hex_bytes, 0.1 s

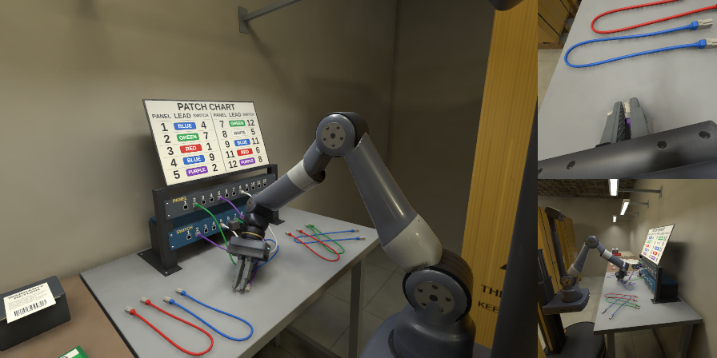R -93 433 639, -25 75 -61, -92 0 38, 11. Base. Camera 1298, -1 22 97, 100 3 0

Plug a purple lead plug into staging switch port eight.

8917F383780781A7F5FFF800800800
